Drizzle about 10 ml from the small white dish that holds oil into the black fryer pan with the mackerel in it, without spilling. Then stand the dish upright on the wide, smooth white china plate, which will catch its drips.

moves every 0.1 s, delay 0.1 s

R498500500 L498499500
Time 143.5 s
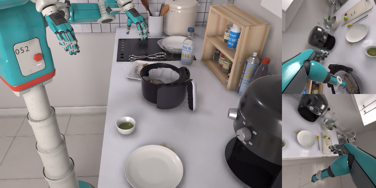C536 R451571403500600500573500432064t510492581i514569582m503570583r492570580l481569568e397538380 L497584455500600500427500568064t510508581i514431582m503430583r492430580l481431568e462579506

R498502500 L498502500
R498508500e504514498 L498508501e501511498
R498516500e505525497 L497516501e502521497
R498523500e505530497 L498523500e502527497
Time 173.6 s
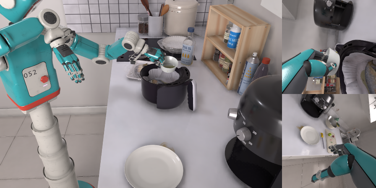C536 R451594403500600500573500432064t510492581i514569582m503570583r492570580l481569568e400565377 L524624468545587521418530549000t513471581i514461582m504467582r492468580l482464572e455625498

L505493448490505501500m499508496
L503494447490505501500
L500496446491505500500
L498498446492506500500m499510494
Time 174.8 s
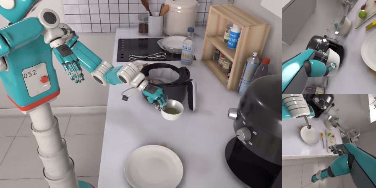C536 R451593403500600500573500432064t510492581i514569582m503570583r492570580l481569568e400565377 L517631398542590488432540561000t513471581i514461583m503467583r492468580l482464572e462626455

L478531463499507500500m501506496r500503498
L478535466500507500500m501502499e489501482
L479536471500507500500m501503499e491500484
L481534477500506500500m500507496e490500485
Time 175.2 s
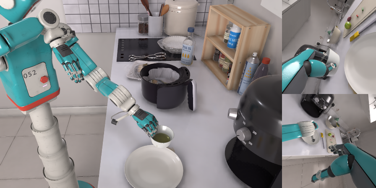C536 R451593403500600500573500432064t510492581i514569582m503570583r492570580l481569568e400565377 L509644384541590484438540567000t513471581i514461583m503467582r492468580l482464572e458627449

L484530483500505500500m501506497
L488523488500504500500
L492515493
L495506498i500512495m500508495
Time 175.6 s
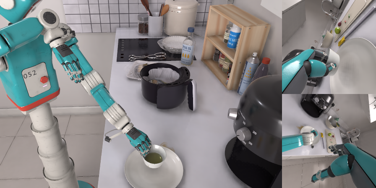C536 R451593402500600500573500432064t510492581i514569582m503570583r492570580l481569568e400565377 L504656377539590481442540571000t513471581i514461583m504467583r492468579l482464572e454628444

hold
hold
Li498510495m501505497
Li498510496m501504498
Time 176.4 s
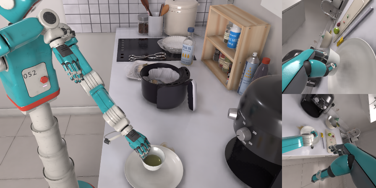C536 R451593402500600500573500432064t510492581i514569582m503570583r492570580l481569568e400565377 L503657377539590481442540571000t513471581i515461583m503468582r492468579l482464572e453628443

Lt498482490i499511495m500506496
hold
Lm501504497
Lm501501500
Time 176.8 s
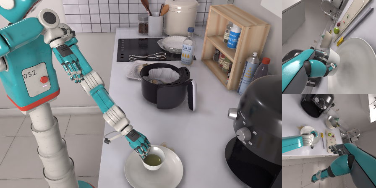C536 R451593402500600500573500432064t510492581i514569582m503570583r492570580l481569568e400565377 L503657377539590481442540571000t513471581i515461582m501468582r492468579l482464572e453628443

hold
Lm501505498r501503499
hold
hold
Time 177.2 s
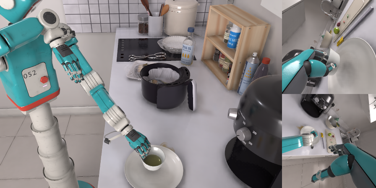C536 R451593402500600500573500432064t510492581i514569582m503570583r492570580l481569568e400565377 L503657377539590481442540571000t513471581i515461582m503467583r492468580l482464572e453628443

Lm500506496l501501500
hold
hold
Lm501502499
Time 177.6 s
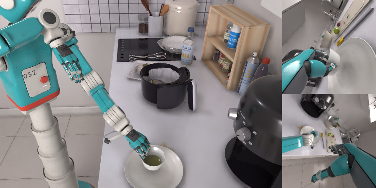C536 R451593402500600500573500432064t510492581i514569582m503570583r492570580l481569568e400565377 L503657377539590481442540571000t513471581i515461582m501468582r492468580l483464572e453628443

hold
hold
Lm501504498l499500500
hold
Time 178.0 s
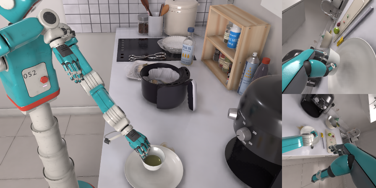C536 R451593402500600500573500432064t510492581i514569582m503570583r492570580l481569568e400565377 L503657377539590481442540571000t513471581i515461582m501467583r492468580l483464572e453628443

hold
L499506502498500498500l501501500
L501516502496500497500
L500518502
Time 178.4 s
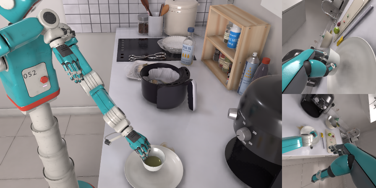C536 R451593403500600500573500432064t510492581i514569582m503570583r492570580l481569568e400565377 L504661377541589479443543570000t513471581i515461582m501467583r492468580l483464572e452628443

L498515501
L497509501499501500500
L497505502t497482490
hold
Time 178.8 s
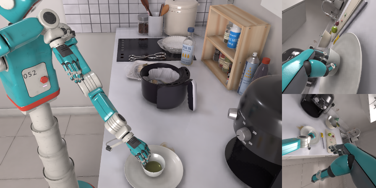C536 R451593402500600500573500432064t510492581i514569582m503570583r492570580l481569568e400565377 L504666376541588477444544570000t513471581i515461582m501467583r492468580l483464572e451627440

L498499502
hold
hold
Lt498485492i499510496m501503498l501501499
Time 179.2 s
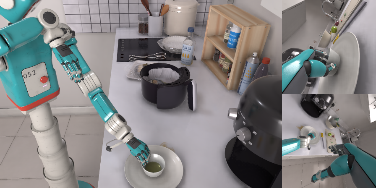C536 R451593403500600500573500432064t510492581i514569582m503570583r492570580l481569568e400565377 L504666376541588477444545570000t513471581i515461582m501467583r492468580l483464572e451626440

Lt499493498i499504499m501501500r500501499l500501500
Lt500501500i500499500m500499500r500499500l500499500
Lt500503500i500497500m499497500r500497500l499497500
Lt500504500i501495500m499495500r500495500l500495500
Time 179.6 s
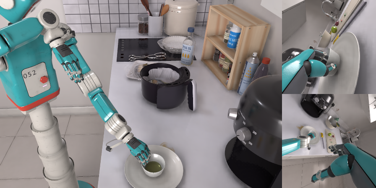C536 R451593402500600500573500432064t510492581i514569582m503570583r492570580l481569568e400565377 L504666376541588477444544570001t513473581i515459583m501466583r492467580l483464572e451626440

Lt498516500i501485500m499483500r500483500l500487500
Lt498517500i500485500m499487500r499485501l499488501
Lt498513501i499492500m501489500r500490500l499488500
Lt499505500i499501500m501495500r500494500
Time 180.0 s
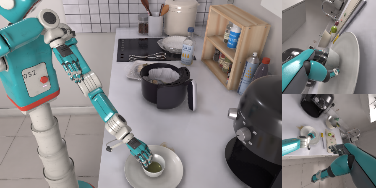C536 R451593402500600500573500432064t510492581i514569582m503570583r492570580l481569568e400565377 L504667376541588477444544570028t511487582i515446583m500452583r491453580l482452573e451626440

Lt499501500i499504500m502497500
hold
hold
hold
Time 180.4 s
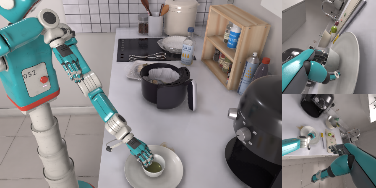C536 R451593402500600500573500432064t510492581i514569582m503570583r492570580l481569568e400565377 L504667376541588477444544570031t510489582i514449583m502449583r491449580l482447572e451626440

L497497503
L496494503
L494489504
L492483506
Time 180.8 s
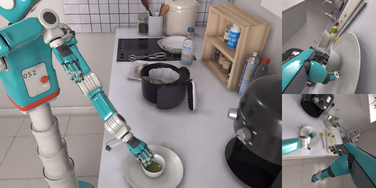C536 R451593402500600500573500432064t510492581i514569582m503570583r492570580l481569568e400565377 L503665377541588477444544570031t510489582i514449583m502449583r491448580l482447572e451629442

L489473507
L487464508
L487456508e509500514
L488452507e516492510
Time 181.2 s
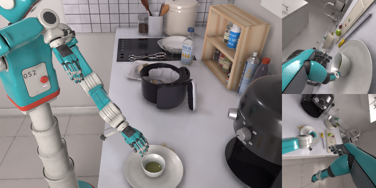C536 R451593403500600500573500432064t510492581i514569582m503570583r492570580l481569568e400565377 L499650380541588477444544570031t510489582i514449583m502449583r491448580l482447572e453632450

L491459505e514490504
L493469503e509492499
L496482501
L498493501
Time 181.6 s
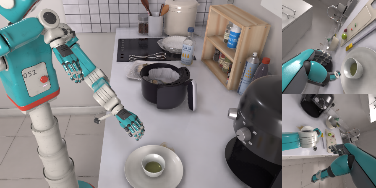C536 R451594403500600500573500432064t510492581i514569582m503570583r492570580l481569568e400565377 L496637381541588477444544570031t510489582i514449583m502449583r491448580l482447572e456630452

L498498501
hold
hold
hold
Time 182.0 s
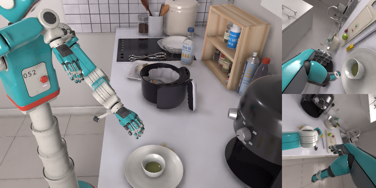C536 R451593403500600500573500432064t510492581i514569582m503570583r492570580l481569568e400565377 L496637381541588477444544570031t510489582i514449583m502449583r491448580l482447572e457629452

hold
hold
hold
hold
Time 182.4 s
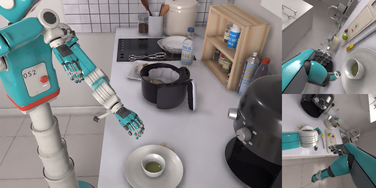C536 R451593403500600500573500432064t510492581i514569582m503570583r492570580l481569568e400565377 L496637381541588477444544570031t510489582i514449583m502449583r491448580l482447572e457629452

hold
hold
hold
hold
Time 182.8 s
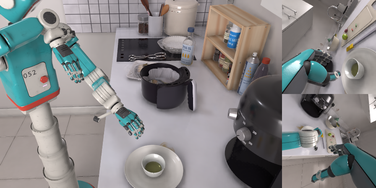C536 R451593403500600500573500432064t510492581i514569582m503570583r492570580l481569568e400565377 L496637381541588477444544570031t510489582i514449583m502449583r491448580l482447572e457629452

hold
hold
hold
hold
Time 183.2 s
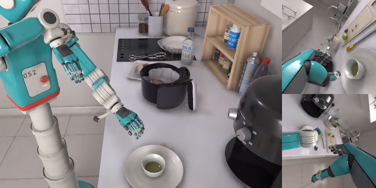C536 R451593403500600500573500432064t510492581i514569582m503570583r492570580l481569568e400565377 L496637381541588477444544570031t510489582i514449583m502449583r491448580l482447572e457629452

done
